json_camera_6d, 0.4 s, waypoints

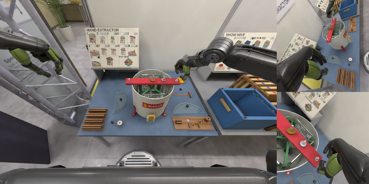R 233 -91 530, 1 64 77, -25 -74 62, 13, tips 18 28 106, 17 67 108, 7 44 74, -10 40 66, -21 39 59. L -299 -69 320, 0 64 77, -77 49 -42, 15, tips 15 -32 124, 23 -62 125, 6 -62 125, -10 -40 66, -22 -39 60. Base. Camera 1396, 0 -64 -77
{"right": {"position": [0.233, -0.091, 0.530], "rotation": [-0.968, 0.201, -0.150, -0.250, -0.740, 0.624], "gripper": 0.013, "thumb": [0.018, 0.028, 0.106], "index": [0.017, 0.067, 0.108], "middle": [0.007, 0.044, 0.074], "ring": [-0.010, 0.040, 0.066], "little": [-0.021, 0.039, 0.059]}, "left": {"position": [-0.299, -0.069, 0.320], "rotation": [0.644, 0.587, -0.491, -0.765, 0.491, -0.416], "gripper": 0.015, "thumb": [0.015, -0.032, 0.124], "index": [0.023, -0.062, 0.125], "middle": [0.006, -0.062, 0.125], "ring": [-0.010, -0.040, 0.066], "little": [-0.022, -0.039, 0.060]}, "base": [0.000, 0.000, 0.000]}

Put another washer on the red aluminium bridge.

{"right": {"position": [0.295, -0.027, 0.527], "rotation": [-0.973, -0.170, 0.157, 0.231, -0.746, 0.625], "gripper": 0.013, "thumb": [0.017, 0.027, 0.106], "index": [0.017, 0.066, 0.107], "middle": [0.007, 0.044, 0.074], "ring": [-0.010, 0.040, 0.066], "little": [-0.021, 0.039, 0.059]}, "left": {"position": [-0.299, -0.069, 0.320], "rotation": [0.644, 0.587, -0.490, -0.765, 0.491, -0.416], "gripper": 0.015, "thumb": [0.015, -0.032, 0.124], "index": [0.023, -0.062, 0.125], "middle": [0.006, -0.063, 0.125], "ring": [-0.010, -0.040, 0.066], "little": [-0.021, -0.038, 0.059]}, "base": [0.000, 0.000, 0.000]}
